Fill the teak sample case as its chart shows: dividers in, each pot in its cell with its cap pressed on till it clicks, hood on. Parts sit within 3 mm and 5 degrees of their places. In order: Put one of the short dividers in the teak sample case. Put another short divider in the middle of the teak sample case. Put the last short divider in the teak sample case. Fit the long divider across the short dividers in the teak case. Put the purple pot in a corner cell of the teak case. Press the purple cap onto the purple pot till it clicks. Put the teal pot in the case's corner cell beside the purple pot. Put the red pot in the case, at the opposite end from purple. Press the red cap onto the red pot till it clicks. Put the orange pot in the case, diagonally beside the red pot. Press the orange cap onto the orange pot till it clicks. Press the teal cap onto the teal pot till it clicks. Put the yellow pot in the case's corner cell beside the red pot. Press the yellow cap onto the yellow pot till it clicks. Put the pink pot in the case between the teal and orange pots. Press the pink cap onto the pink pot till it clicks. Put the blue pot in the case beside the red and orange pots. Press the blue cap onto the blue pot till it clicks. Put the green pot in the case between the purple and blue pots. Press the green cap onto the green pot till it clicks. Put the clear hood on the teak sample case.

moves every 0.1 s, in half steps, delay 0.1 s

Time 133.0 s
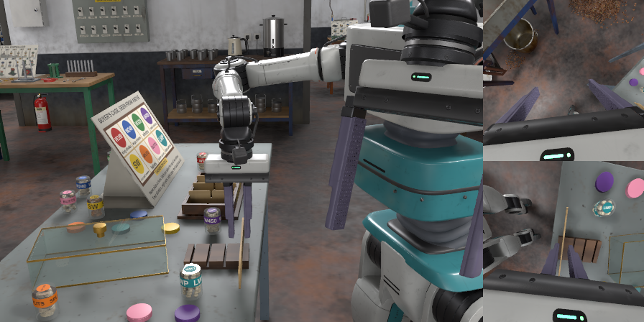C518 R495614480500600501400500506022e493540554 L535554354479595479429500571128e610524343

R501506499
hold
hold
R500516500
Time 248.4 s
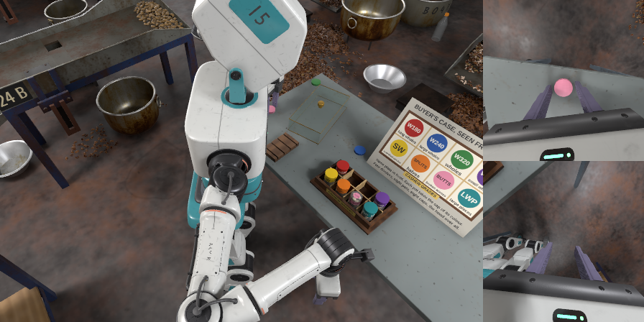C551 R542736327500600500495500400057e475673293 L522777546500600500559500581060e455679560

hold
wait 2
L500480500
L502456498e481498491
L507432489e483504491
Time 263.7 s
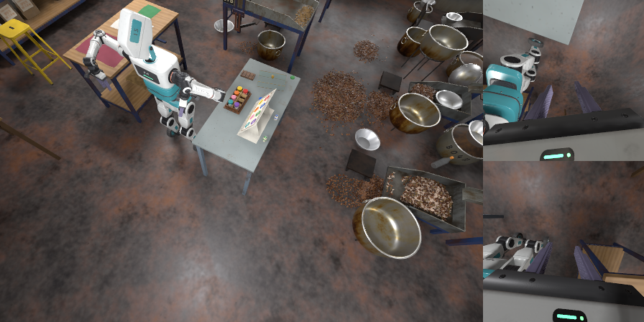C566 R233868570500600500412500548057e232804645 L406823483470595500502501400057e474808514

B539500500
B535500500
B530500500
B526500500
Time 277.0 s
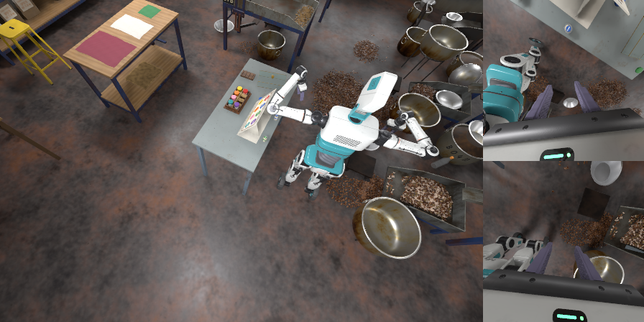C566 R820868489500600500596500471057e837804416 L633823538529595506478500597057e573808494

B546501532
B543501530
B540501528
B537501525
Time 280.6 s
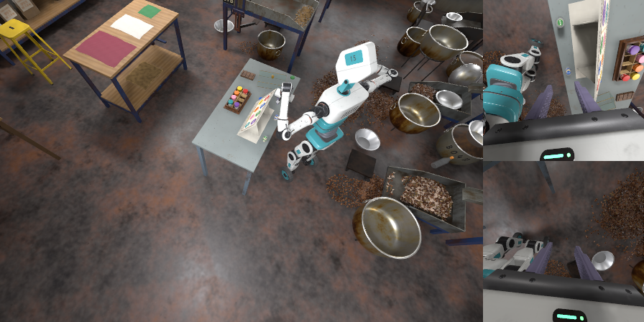C566 R754868622500600499585500553057e818804592 L595823513514595526412500547057e590808436

B511501584
B511501584
B512501584
B512501583
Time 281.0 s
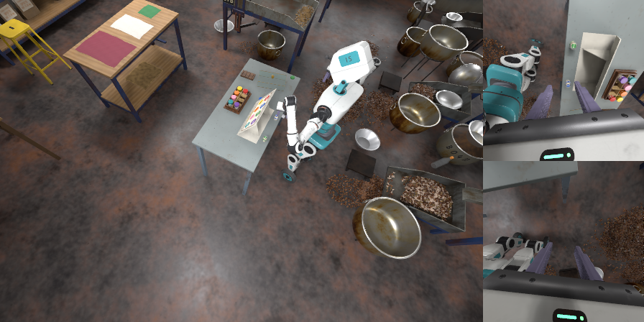C566 R716868635500600499566500575057e789804621 L594823485506595529402500520057e609808412

B512500582
B511500580
B511501577
B510501574
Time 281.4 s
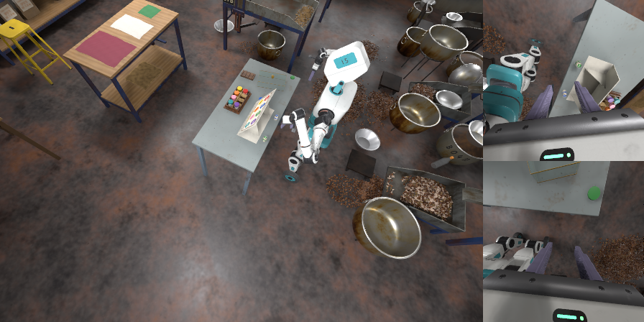C566 R681868637500600500546500589057e755804641 L600823461499595530400500495057e633808395

B510501571
B509501567
B509500563
B508500559
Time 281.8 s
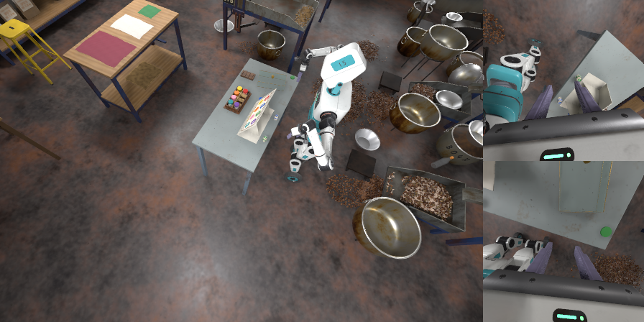C566 R654868632501600500528500596057e722804651 L608823444493595529403500476057e656808384

B508500554
B507501549
B506501543
R502500501 B505500538
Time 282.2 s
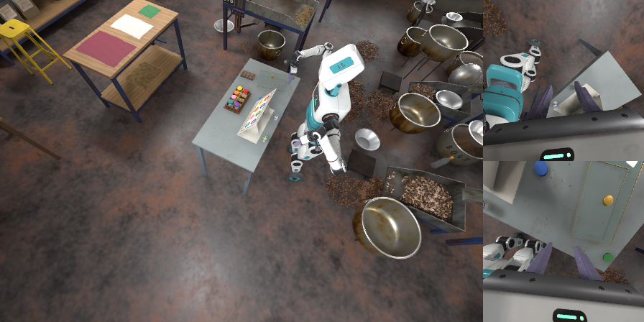C566 R629868622501600500509500600057e696804655 L620823429488595527409500458057e675808380

B505500532
L499500502 B504500526
B503500519
B501500513
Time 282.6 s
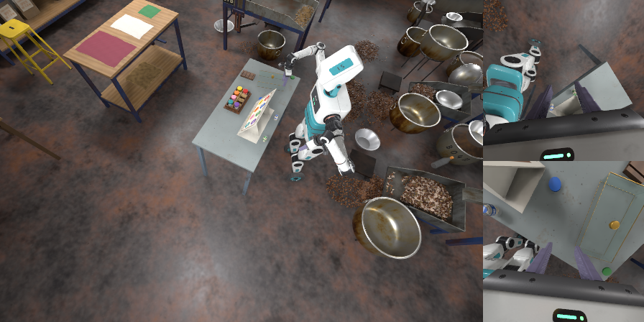C566 R617868616500600500499500600057e680804654 L626823423485595526414500449057e687808379

R502500501 L499500502 B501500506
hold
hold
hold
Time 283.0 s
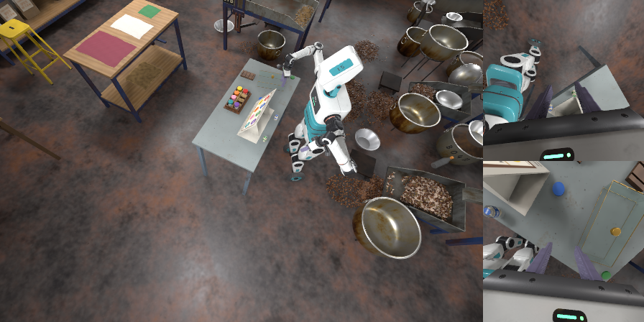C566 R614868613500600500496500600057e677804654 L628823421484595525415500447057e690808379

hold
R501480498
R500456496
R496432483499500502500
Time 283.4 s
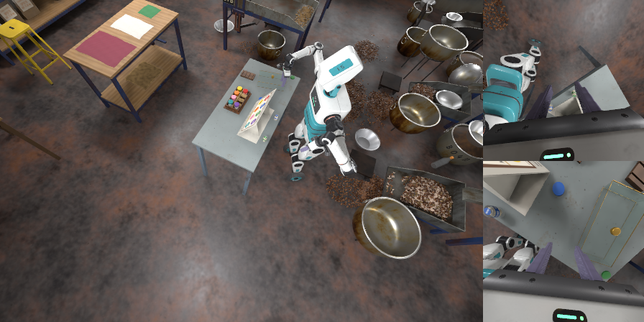C566 R614867613500600500496500600057e677804654 L628823421484595525415500447057e689808379

R494418467499500502503
R491422444500500504500
R486434423501498507500
R483454404501498509500
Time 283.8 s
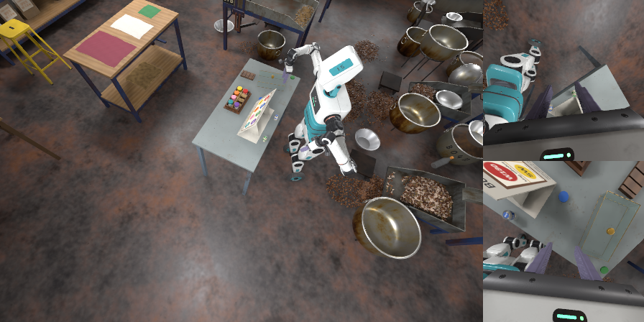C566 R613850606498600500496500600057e668805653 L628823421484595525415500447057e689808379

R482472395499498508500
R481486393499498508500e389494459
R482494391498500510500e399478452
R482504391498500510500e408464445
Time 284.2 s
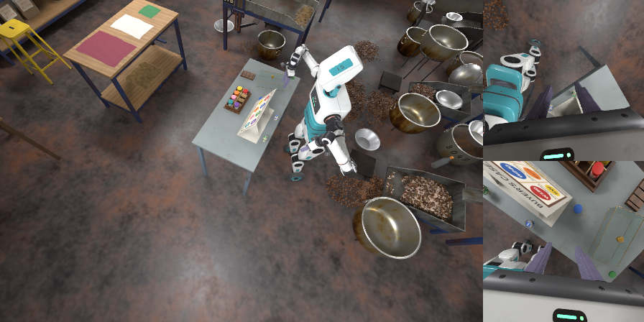C566 R609843584491600500495499600060e643806647 L628823421484595525415500447057e690808379

R483512394499498508500e412470440
R483530400497498507500e421486435
R484550407496498509500
R486564423497498507500
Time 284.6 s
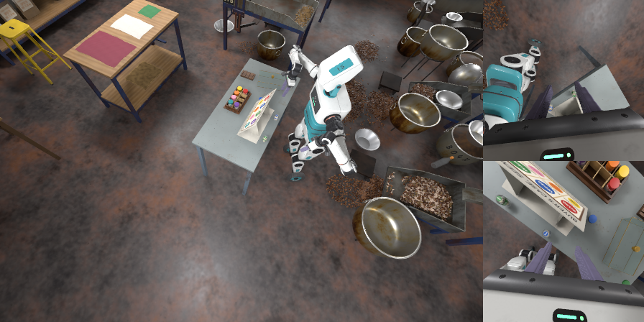C566 R605844564485599500494499600060e623800633 L628823421484595525415500447057e690808379

R490574440498498506500
R492582456498500506500
R495584465
R497586477
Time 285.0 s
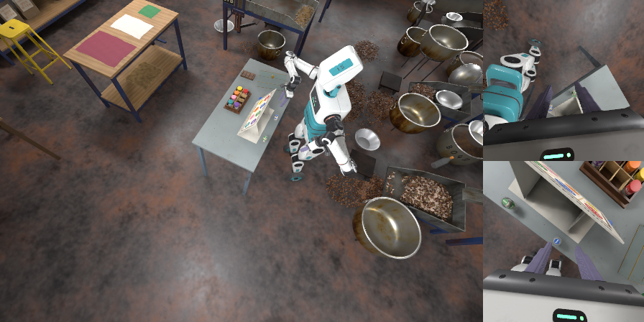C566 R602861548480598500494499600060e613807622 L628823421484595525415500447057e690808379

R498588484497498501500
R497588490
R499584493
R499566497499500502500
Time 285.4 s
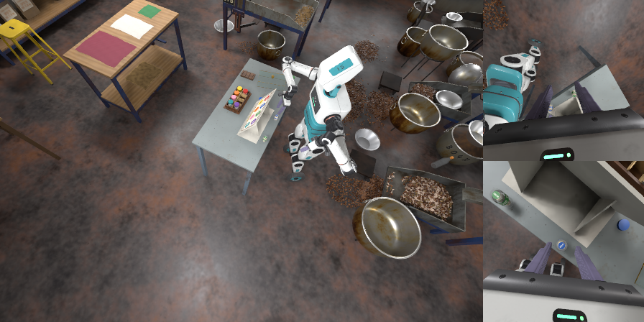C566 R602878544479598499493500600060e612818619 L628823421484595525415500447057e690808379

R500544500e504518500
R500522500e502506501
Re501502503
hold
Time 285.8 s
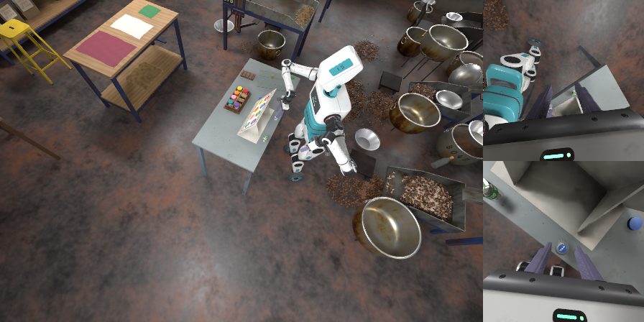C566 R602891543478598499493500600060e613823619 L628823421484595525415500447057e690808379

hold
R501514498
R501528498
R501532498
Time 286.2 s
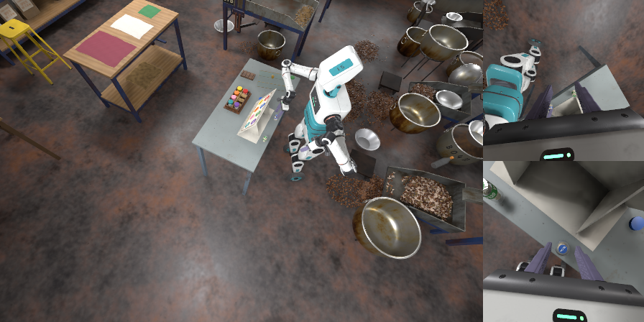C566 R602893543478598498493500600060e613823619 L628823421484595525415500447057e689808379

R498528499
R500518500
hold
hold
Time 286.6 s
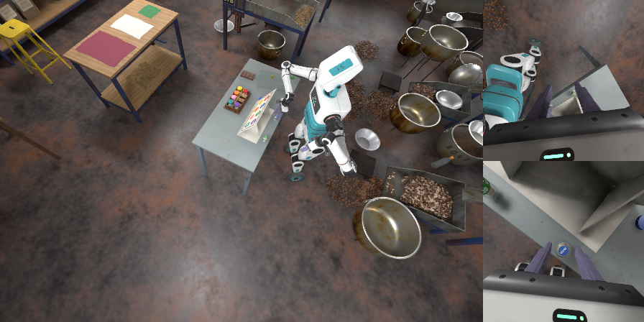C566 R602898543478598498493500600060e614827619 L628823421484595525415500447057e689808379

R500498500500500500475
hold
hold
hold
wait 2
